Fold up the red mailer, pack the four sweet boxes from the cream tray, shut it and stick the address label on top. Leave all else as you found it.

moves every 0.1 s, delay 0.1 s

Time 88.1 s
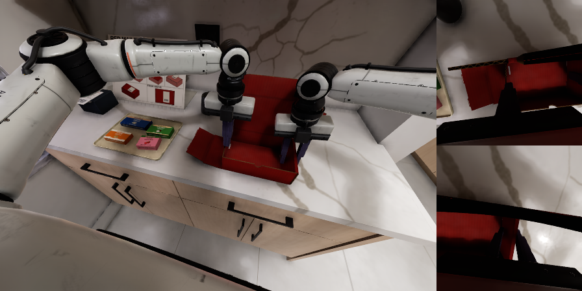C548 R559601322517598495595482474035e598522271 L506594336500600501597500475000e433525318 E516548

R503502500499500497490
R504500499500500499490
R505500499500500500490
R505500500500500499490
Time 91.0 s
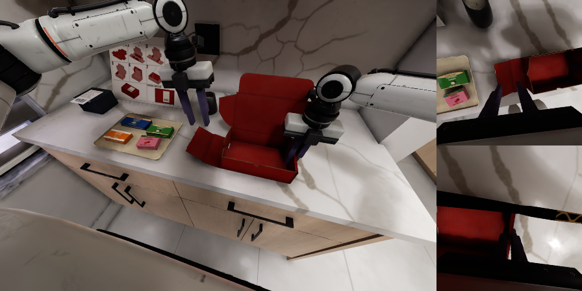C548 R559602322500600500596500474009e607526264 L483577342513599496596486474040e409521311 E516548

hold
hold
hold
L481515505500500499505
L463529510500500498509
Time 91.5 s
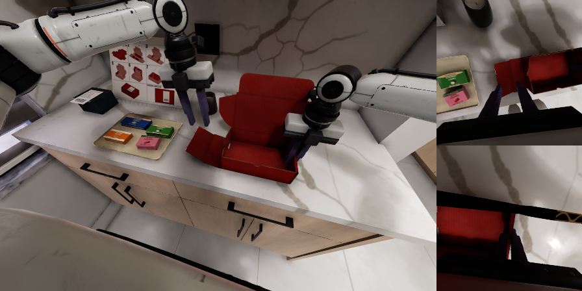C548 R559602321500600500596500474009e607526264 L483577342513599496595486474040e406523310 E516548

L455535511499499498500
L460536510499499498510
L478539506499500497500
L498537500499500496500e493512496
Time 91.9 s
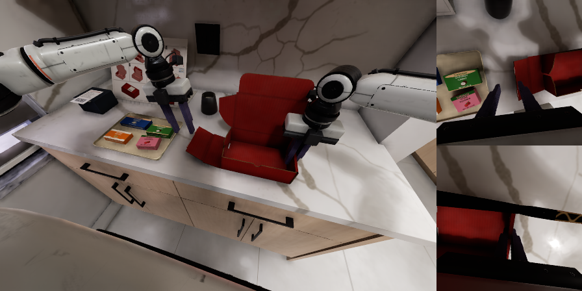C548 R559602321500600500596500474009e607526264 L467591346516599495595483475050e396530305 E516548

L516512496499500495500
L529483493499500494500
L533470491
R499500500500500501500 L531471491
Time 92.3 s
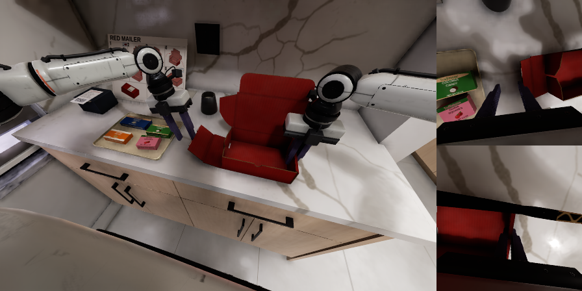C548 R560602321500600500596500473009e607526264 L473595345524597493594475475050e397531306 E516548

L532475491
L534479490
L536484490e524489511
L537489490e527489511
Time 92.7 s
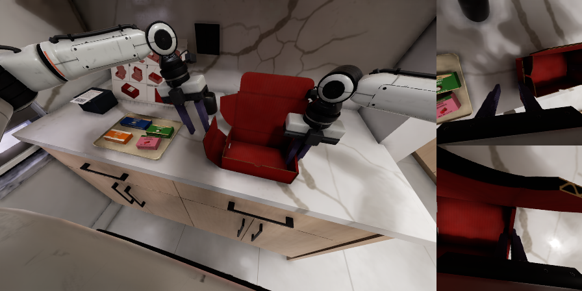C548 R560602321500600500596500474009e608525264 L487584341524597493594475475050e406526311 E516548

L530493492501500503500
L521494494502500507500
L517498496502500507500
L516503496502500507500
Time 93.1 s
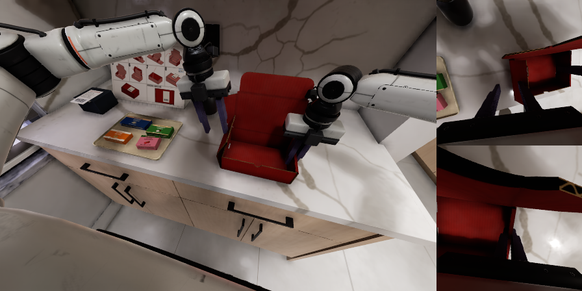C548 R559602321500600500596500474009e608526264 L498581338519598495595480475050e416523314 E516548

L514507496502500508500
L513511497502500508500
L511514497502500507500
L508515498502500507500
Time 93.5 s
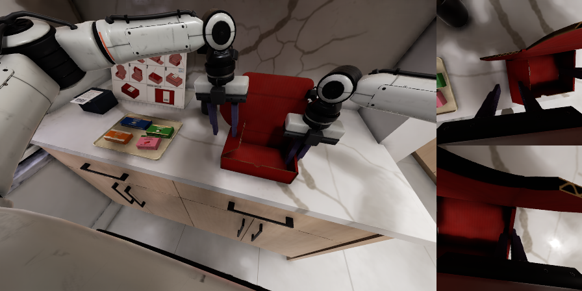C548 R559602321500600500596500473009e607526264 L505584336506600498596493474050e430521316 E516548

L506515498502500505500
L505515499501500503504
L505514499
L505513498
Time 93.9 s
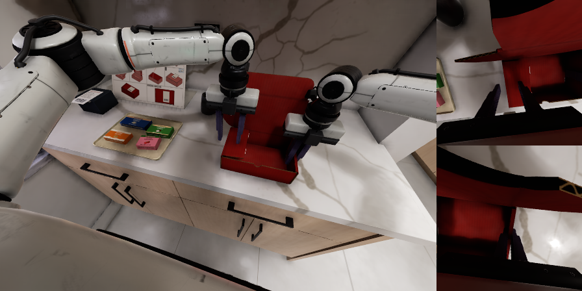C548 R560602321500600500596500473009e608526264 L508590335500600500597500474050e436522317 E516548

L504512498
L503512499500501500490
L500511500e499501500
L497512501500500500478
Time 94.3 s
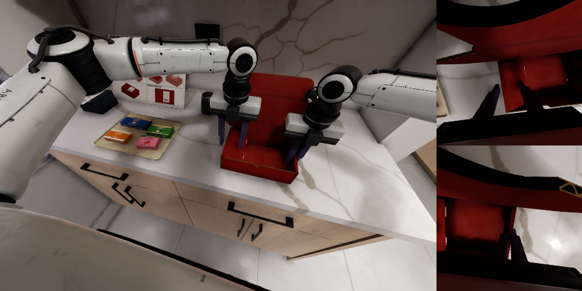C548 R559602321500600500596500473009e607526264 L510595335500600500596501474054e437524318 E516548

L496511501
L495510502500500501500
L496510501501500506500
L496510501503500511503
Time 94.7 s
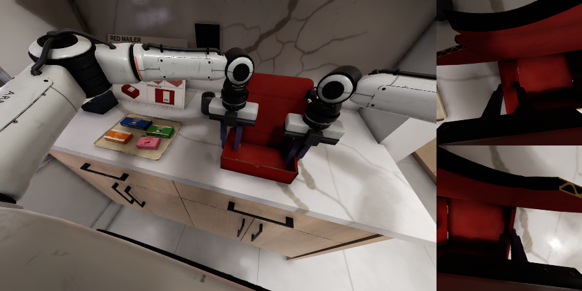C548 R559602321500600500596500473009e608526264 L509599335499600500596501474032e436525318 E516548

L497507501504500513500
L497503501503499513497
L497502501502500508500
L496501501501500503490
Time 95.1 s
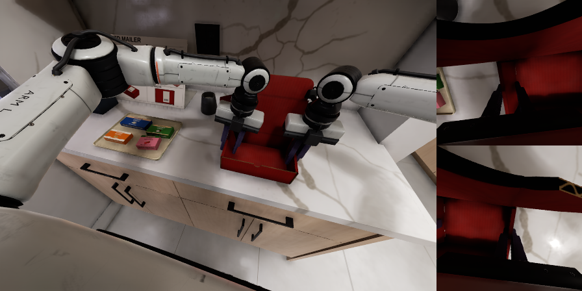C548 R559602321500600500596500474009e607526264 L507601335481598505595520475035e447525317 E516548

L495500501500500501479
L494499502500500501490
L496501501501500503490
L498500501501500502492
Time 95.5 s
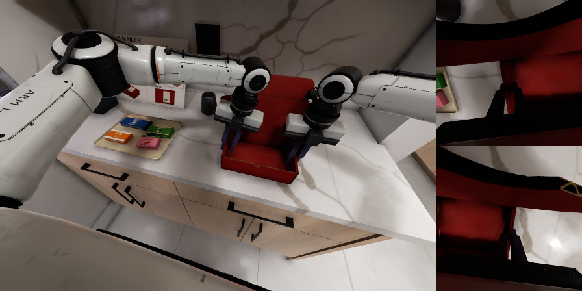C548 R560602321500600500596500473009e608526264 L506601336482598505595519474018e445524317 E516548

L499504500
L499509500
L499513500
L499518500
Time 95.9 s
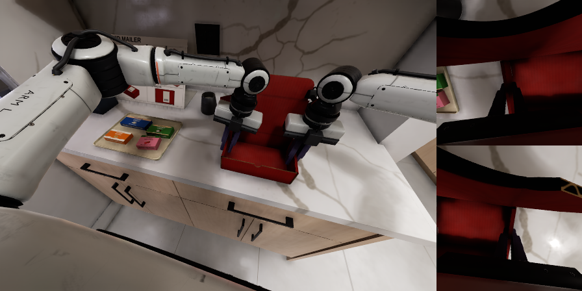C548 R560602322500600500596500473009e608526264 L505601336482598505595519474016e445525318 E516548

L499518500
L499516499500499503504
L499514499
hold
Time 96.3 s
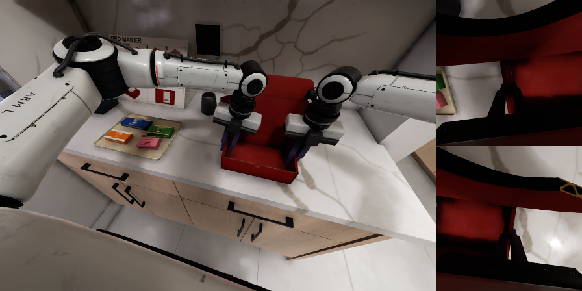C548 R560602322500600500596500473009e608526265 L505603337483598506595518475017e445526318 E516548

hold
hold
hold
hold
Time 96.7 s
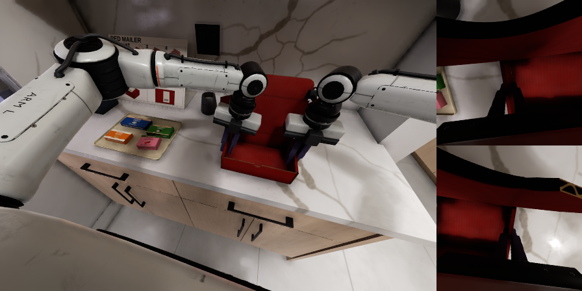C548 R560602322500600500596500473009e608526264 L505603337482598506595519475018e445526318 E516548

L500506499
R500500500500500500517 L500501500500500503510
L500500500500500503509
R501500500 L500497500
hold
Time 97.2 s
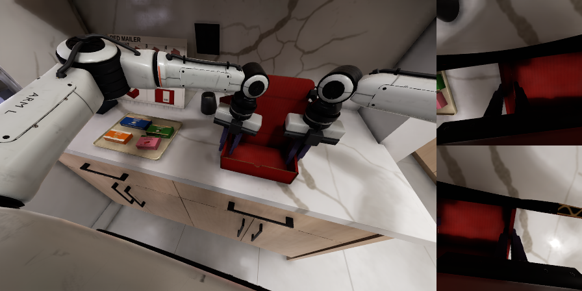C548 R559602321500600500596500473009e608526264 L505603336480598506595520474028e446526317 E516548

hold
R500500500
R500497500 L500497500499500499500
R500484500 L501483500498500494500e487489499
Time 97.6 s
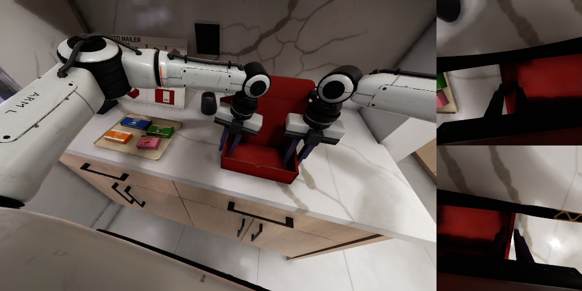C548 R560602321500600500596500473026e608525264 L505603336480598506594521475027e446526318 E516548

R501469500500500500504e500483496 L502467500497500490503
R501462499e499480496 L501460499497501487500
R503463499501500501505e502484493 L500462499497498488524
R517469496504500506500e519494478 L490473499500486493500
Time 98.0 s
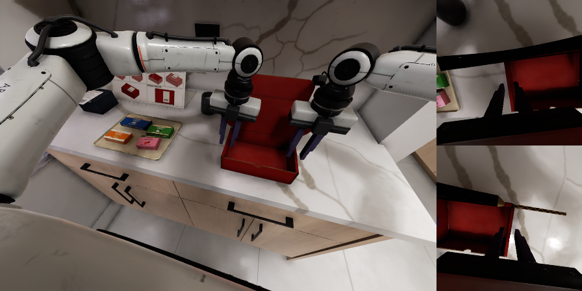C548 R560589321500600501596501473035e608518262 L506589336495600502596505474027e435519317 E516548

R533473493507501512504e535501460 L479485499503473499540
R539475492506504516500 L468492503504467503500
R535475495503506519500 L457495510503466503503
R523478502496510521500 L446499519503470502500
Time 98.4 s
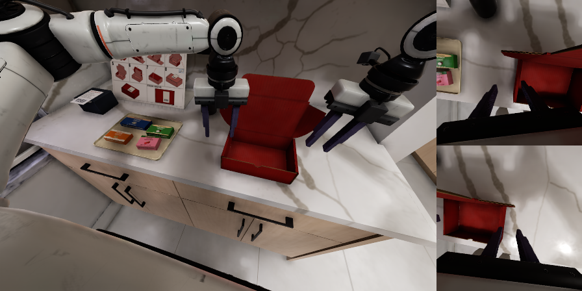C548 R573576319481598510593521470039e622521245 L495583337496600505599503514068e422516314 E516548

R512481506489514523500 L439502526503474502500
R505484509485515523500 L437504529502476502500
R502486509484515522500 L437504530502477503500e467503486
R500487509484515522500 L437505530503478503500
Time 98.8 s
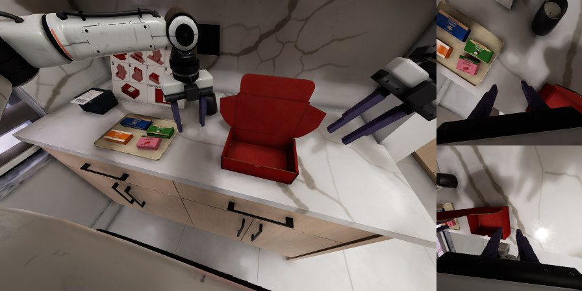C548 R579568321449586502573544447039e621525248 L468583348491599506585504552068e406518308 E516548

R499487510484515522500 L438503530504478502500
R499486510484515522500 L438504529503478502500
R499487510484515521500 L438505530503478503500e485503491
R499487510484515521500 L438504530503478503500
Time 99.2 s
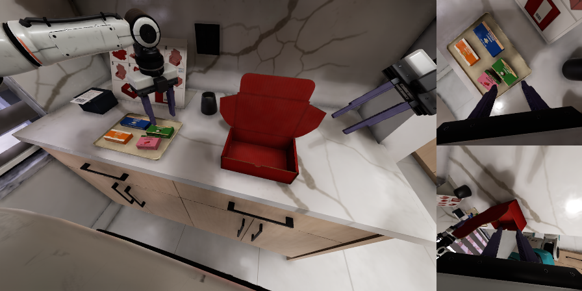C548 R579562325426567497546548425039e618528253 L444584360487599507566503575068e397520304 E516548

R499487510484515522500 L438503530503478502500
R499487510484515522500e500525501 L437504530503478502500e497505499
R499487509484515522500e503531495 L442504528503480502500e502503502
R500487509484515523500e506532489 L465502517503488502500
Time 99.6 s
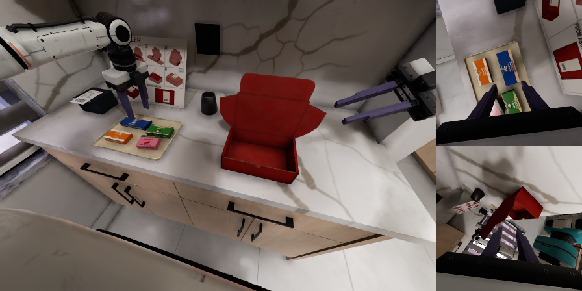C548 R578555330407536505508534406039e617540255 L413587374482598504533502594068e395522303 E516548

R500486510484515523500e507532484 L490500506
R500486509484515522500e508535479 L501499501501500501500
R500487509485514521500e507534476
R500492505490509513500e504522484 L501500501
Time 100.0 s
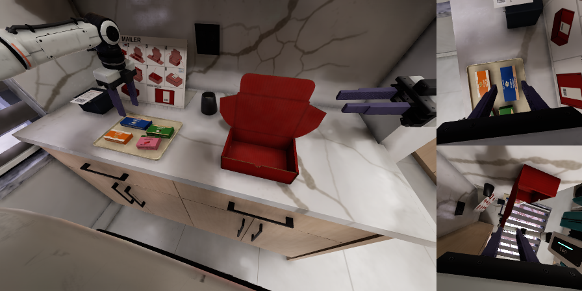C548 R578550333402509520481511402039e619551249 L407587377480598505526500597068e394523303 E516548

Re501508494
hold
R500501501
hold
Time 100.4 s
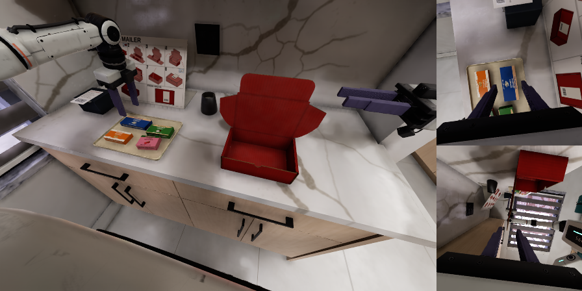C548 R578548335404500527473499404039e620557245 L407587377480598505526500597068e395523303 E516548

hold
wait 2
R499500500
hold
hold
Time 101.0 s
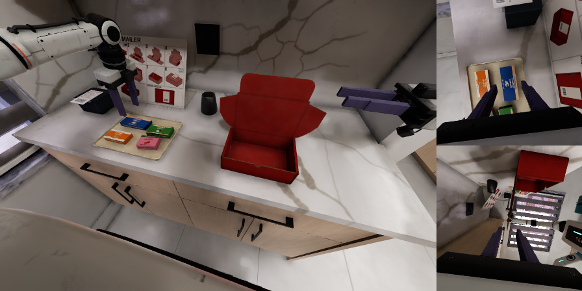C548 R577548335404500527473500404039e620557246 L407587377480598505526500597068e395523303 E516548

hold
L500514500
L500529500
L500532501
L500526501
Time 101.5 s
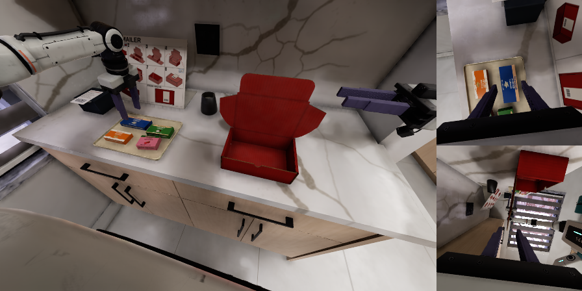C548 R577548335404500527473500404039e620557246 L407593377480598505526501597068e394525303 E516548

L500523500
L500521499
L500513500
hold
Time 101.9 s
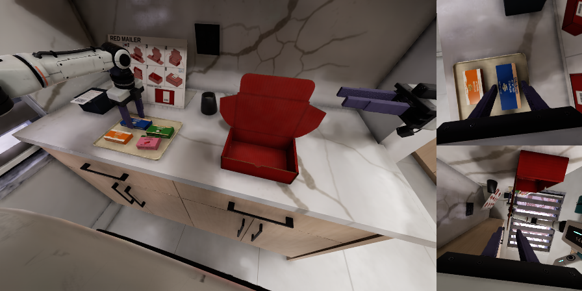C548 R577548335404500527473500404039e620557245 L407605377480598505526501597068e394530304 E516548

hold
L501500500500500500478
L500500500
hold
hold
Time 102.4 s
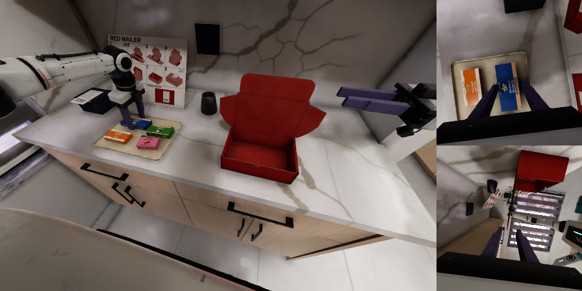C548 R577548335404500527473500404039e620557246 L407605377480598505526501597068e394530304 E516548

hold
hold
L500496500
L500478500
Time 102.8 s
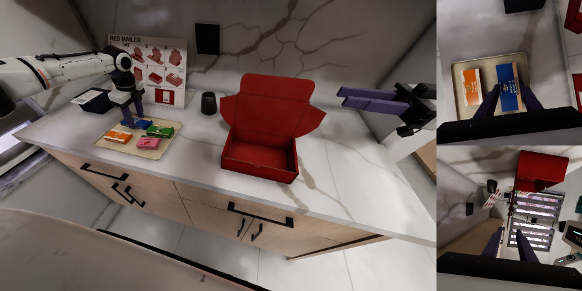C548 R577548335404500527473500404039e620557245 L407605377480598505526501597054e394530304 E516548

L500462500e501483499
R500500499 L501470500
L501489500
hold
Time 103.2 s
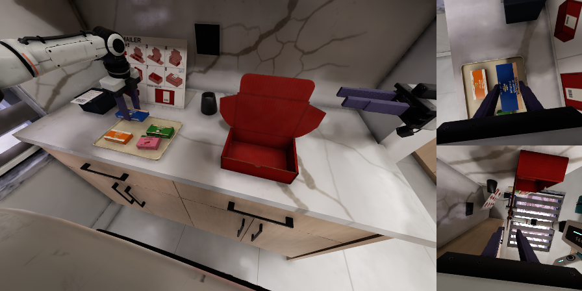C548 R577548335404500527473500404039e620557245 L407594377480598505526500597054e395525303 E516548

hold
L517479494500509500500
L536461487500518500500
L549465479500524500500
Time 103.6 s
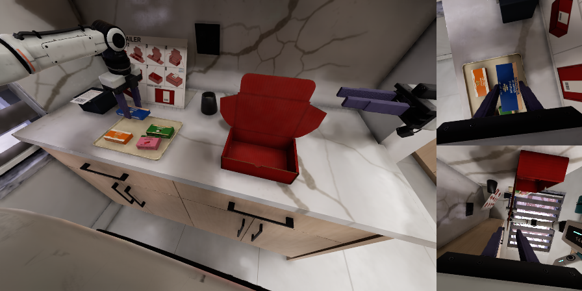C548 R577548335404500527473500404039e620557245 L415585375481598508539500592054e394522302 E516548

L556482473500529500500e498492497
L559494471500531500500e500493498
L561499469499532500500e505494502
L563501467499532499500e508497505
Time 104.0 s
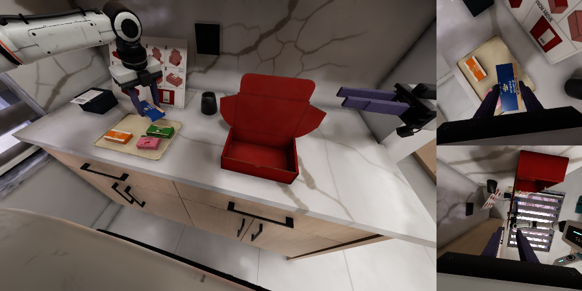C548 R577548335404500527473500404039e620557245 L440581362485598516576501565054e394519301 E516548

L563501467499532499500e513495508
L563501467499533499500e518493510
L563501467499533500500
L564501468499532500500
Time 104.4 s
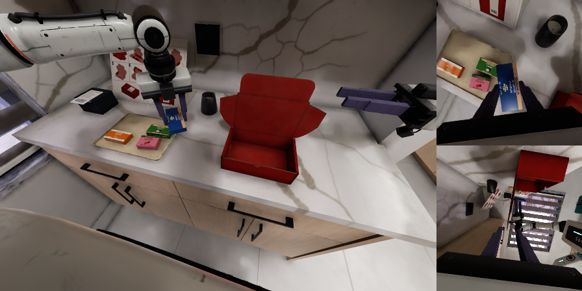C548 R577548335404500527473500404039e620557245 L464581350493598520596501527054e399517304 E516548

L563501468499531499500
L563501470500528499500e537494514
L563501474500523499500e544493513
L563501479500515499500e551495512
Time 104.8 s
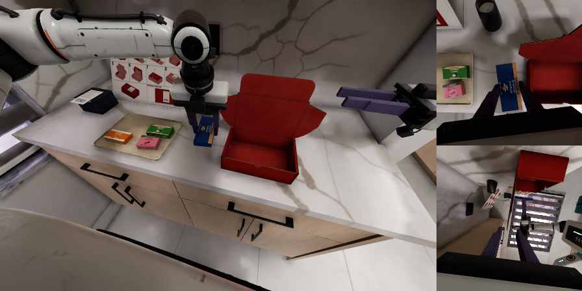C548 R577548335404501527473500404039e620557245 L496582335503598521598501480054e419514312 E516548

L563502483500508499500e555496509
L563501486500503499500
L563501487500501499500
L562502488
